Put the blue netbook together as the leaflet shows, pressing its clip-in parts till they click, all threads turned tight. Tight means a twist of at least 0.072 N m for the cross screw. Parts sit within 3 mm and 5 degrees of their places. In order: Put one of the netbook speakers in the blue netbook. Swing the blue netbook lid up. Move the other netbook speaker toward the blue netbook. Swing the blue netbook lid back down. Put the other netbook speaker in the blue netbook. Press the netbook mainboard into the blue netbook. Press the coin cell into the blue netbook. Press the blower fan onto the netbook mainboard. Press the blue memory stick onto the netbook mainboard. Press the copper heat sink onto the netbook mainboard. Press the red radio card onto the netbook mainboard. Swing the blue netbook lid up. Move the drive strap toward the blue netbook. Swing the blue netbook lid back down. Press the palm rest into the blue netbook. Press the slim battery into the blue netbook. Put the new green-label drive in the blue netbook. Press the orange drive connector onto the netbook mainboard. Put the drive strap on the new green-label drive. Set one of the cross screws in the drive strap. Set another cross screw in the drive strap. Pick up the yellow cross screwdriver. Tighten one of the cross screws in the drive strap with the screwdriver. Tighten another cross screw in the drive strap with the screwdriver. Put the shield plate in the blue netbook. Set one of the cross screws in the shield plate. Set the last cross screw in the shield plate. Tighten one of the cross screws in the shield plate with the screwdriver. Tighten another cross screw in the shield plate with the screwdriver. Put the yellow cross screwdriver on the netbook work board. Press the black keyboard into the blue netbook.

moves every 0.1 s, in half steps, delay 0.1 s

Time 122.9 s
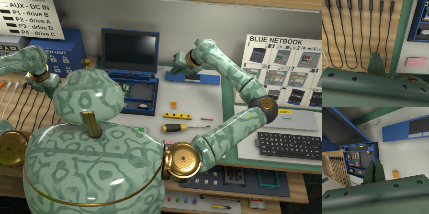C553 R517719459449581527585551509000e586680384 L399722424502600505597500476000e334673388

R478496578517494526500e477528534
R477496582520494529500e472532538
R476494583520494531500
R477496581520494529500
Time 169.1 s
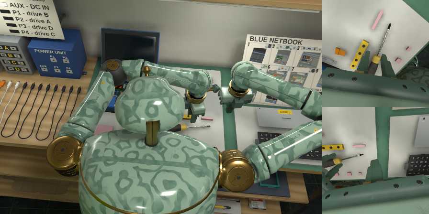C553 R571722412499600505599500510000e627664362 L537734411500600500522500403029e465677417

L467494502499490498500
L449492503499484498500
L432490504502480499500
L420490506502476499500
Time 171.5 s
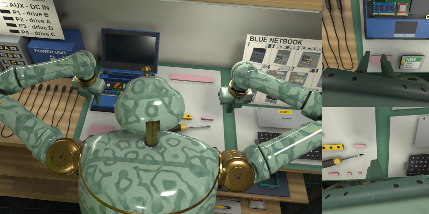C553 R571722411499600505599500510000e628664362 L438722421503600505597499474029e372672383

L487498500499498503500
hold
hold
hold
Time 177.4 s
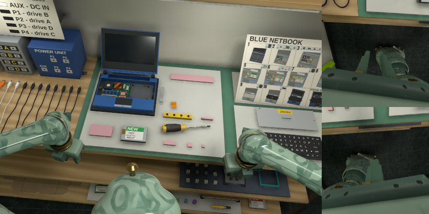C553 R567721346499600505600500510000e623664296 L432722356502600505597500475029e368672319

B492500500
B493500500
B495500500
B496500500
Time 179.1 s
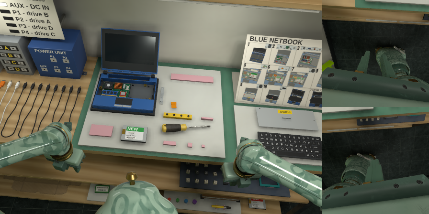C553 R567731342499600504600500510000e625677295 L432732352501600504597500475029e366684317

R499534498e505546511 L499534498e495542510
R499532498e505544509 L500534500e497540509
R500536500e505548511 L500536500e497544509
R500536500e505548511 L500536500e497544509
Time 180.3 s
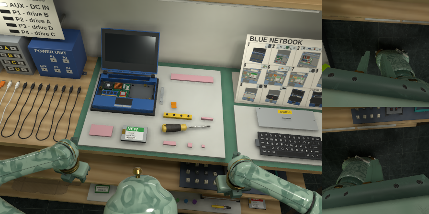C553 R567754342499600505600500510000e629707301 L432755352501600504597500475029e364711324

R499534498e504546511 L499534498e497544509
R499540498e504552513 L500538500e495548512
R501546502496500501500e503552518 L501544504496500499500e498548515
R500546506494500500500e502546520 L500546506e500546519
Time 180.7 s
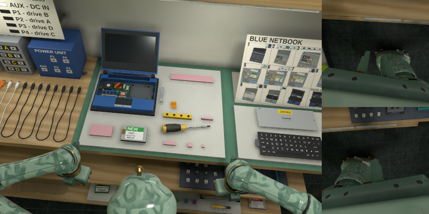C553 R567761342499600505600500510000e629715303 L432761352502600504597500475029e364718325

R500538508e502540520 L500538506496500499500e502542518
R501522504e502528512 L501522502496500501500e500528515
R500506500498500501500 L500506500
hold
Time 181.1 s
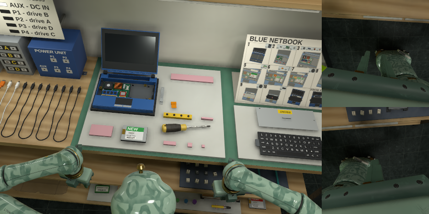C553 R567769344499600502600501510000e630723307 L432769354502600501597499475029e364727329

hold
hold
hold
R510508497500500500540
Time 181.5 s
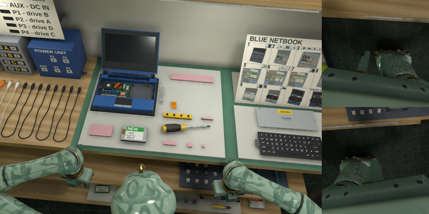C553 R567769343499600501600501510000e630723307 L432769354501600501597499475029e364727329

R524522497500498500540
R544540495499496503534
R560556492499494503500
R568566489499492503500
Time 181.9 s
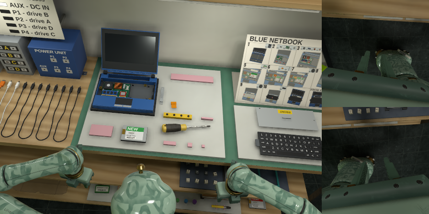C553 R572774343498600501599502511044e632728301 L432769354501600501597499475029e364727329

R570570489499492503500
R558574486499490503500
R541580483499488503500
R512590479497484505500
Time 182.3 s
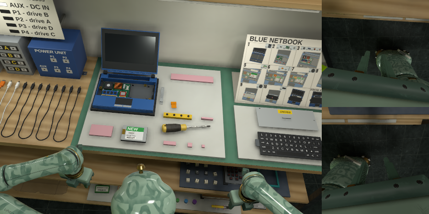C553 R585789341495600499598505518044e633737285 L432769354501600501597499475029e364727329

R490598476495480506500
R475604474496478508500
R471604473496478508500
R470604472496478508500
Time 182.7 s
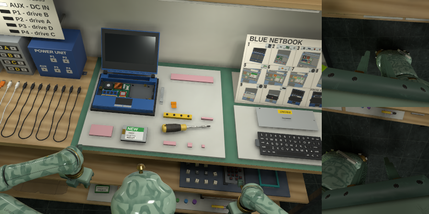C553 R585809336491599494595510530044e633739283 L432769354501600501597499475029e364727329

R468600470497480509500
R457590469497480509500
R446576469496480508500
R435560468498482507500
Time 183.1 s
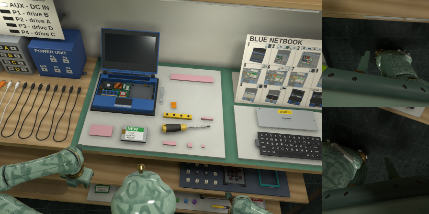C553 R578830329487599489588517544044e633742293 L432769354501600501597499475029e364727329

R427548466498482507500
R422542466496482508500
R420542466496484508500
R420542466496484508500
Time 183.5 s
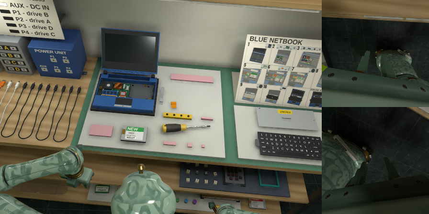C553 R564842322484597484581522555044e629749309 L432769354501600501597499475029e364727329

R422540466497484509500
R422540466496482508500
R422540466496482508500e443560558
R422540466496484508500e438560551
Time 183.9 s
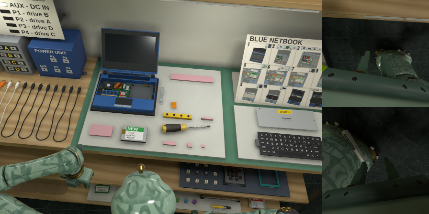C553 R547851315481596479572528564044e620762322 L432769354501600501597499475029e364727329

R424542465496484508500
R424542465496482508500
R425540467496482508500
R429540468498486507500
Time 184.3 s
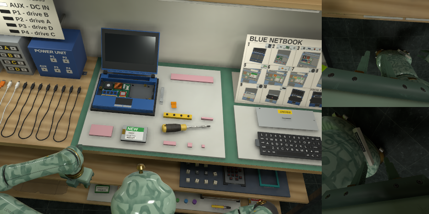C553 R531860308480594473562533571044e606775332 L432769354501600501597499475029e364727329

R438542469497488505500
R454546472499492504500
R470548478499494503500
R483548480
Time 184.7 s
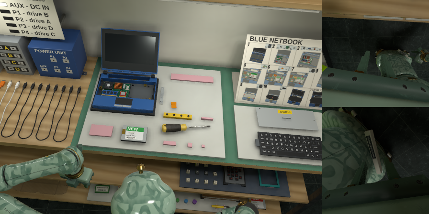C553 R518870302479593470554537576044e593787334 L432769354501600501597499475029e364727329

R489544485
R495532489
R496520493
R499510496
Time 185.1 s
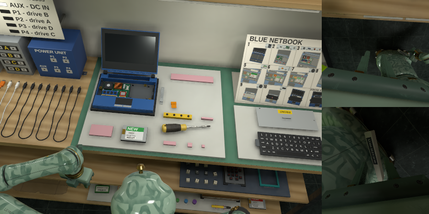C553 R515880298479593469553538576044e587793330 L432769354501600501597499475029e364727329

hold
hold
hold
R496502499502500499500
R492508500504500499500e487506504
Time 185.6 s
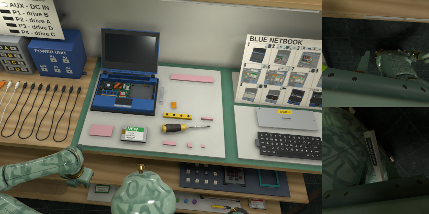C553 R515880298479593469553538576044e587793330 L432769354501600501597499475029e364727329

R485514500506502498500
R480520502505502496500
R475524501507500496500
R475524501507500496500
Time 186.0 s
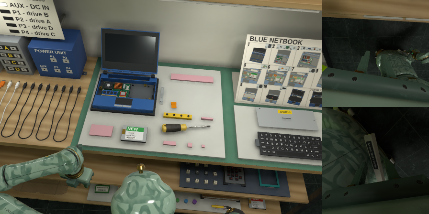C553 R512883298480594472554534577044e583796330 L432769354501600501597499475029e364727329

R479522500507500496500
R485520500
R491518497
R495518497502500499500
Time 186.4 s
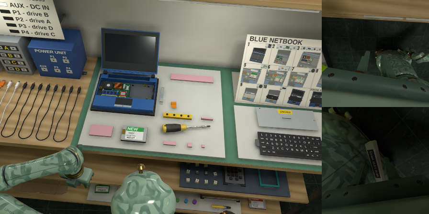C553 R507889298483596476555530578044e577800328 L432769354501600501597499475029e364727329

R496516495
R496514495
R499508498
R500504500
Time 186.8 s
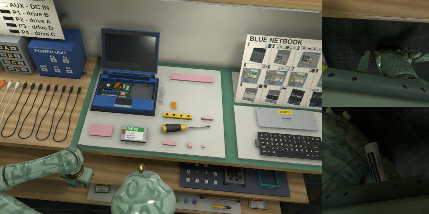C553 R506892297483596476555529579044e575801326 L432769354501600501597499475029e364727329

hold
hold
hold
R500498500500500500460
R500500500500500500460
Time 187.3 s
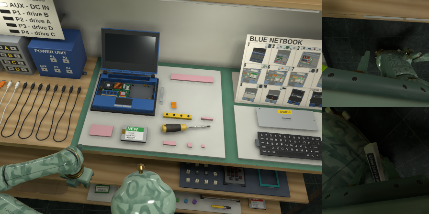C553 R506893297483596477555529579044e575801326 L432769354501600501597499475029e364727329

R500500500500500500468
hold
hold
R502504499
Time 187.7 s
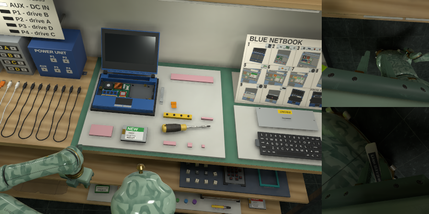C553 R506892297483596476555529579022e575801326 L432769354501600501597499475029e364727329

hold
hold
R502502499
R503498501
R505488503
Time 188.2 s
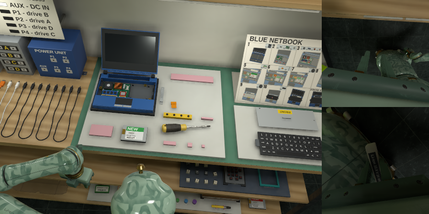C553 R506892297482596477555529579022e575801326 L432769354501600501597499475029e364727329

R506476506
R505462509
R510450512e520476523
R519442515
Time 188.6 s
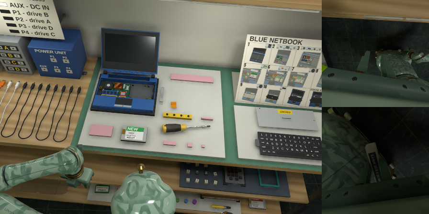C553 R507887298483596477555529579022e578799328 L432769354501600501597499475029e364727329

R529442518502498499500
R545444524503494497500
R561444529503490497500
R573446532503490497500
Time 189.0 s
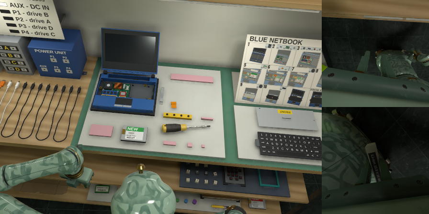C553 R515874304484596478553527581022e589789334 L432769354501600501597499475029e364727329

R577446533506490498500e567436513
R579446532505488496500
R577446533505488496500
R577446533505490496500e573438471
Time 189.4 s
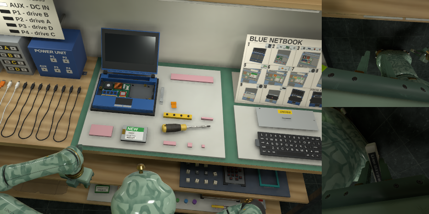C553 R531862311487597481546523586022e604775335 L432769354501600500597499475029e364727329

R579446532505490496500e573438458
R580446534505488496500
R578446534505488496500
R577446533505490496500e558440438
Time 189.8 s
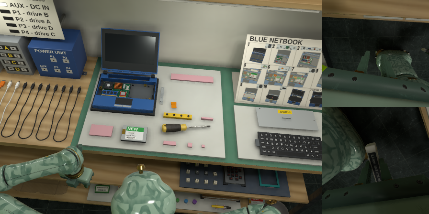C553 R546852317490598484540519589022e616764328 L432769354501600501597499475029e364727329

R578446534505490496500e555444426
R578444534505490496500
R573440534505488496500
R566430530505488496500
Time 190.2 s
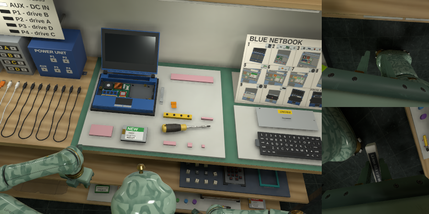C553 R562841324493599487534515593022e627751314 L432769354501600501597499475029e364727329

R559420530507488496500
R553412530507488496500
R549408529505488496500
R549406529505488496500
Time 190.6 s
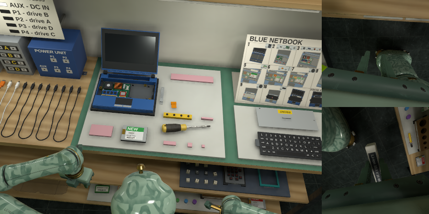C553 R576822331496600492524509597022e633740294 L432769354501600501597499475029e364727329

R548406527505488496500
R546406528505490496500
R542406527505490496500
R526408523505490496500
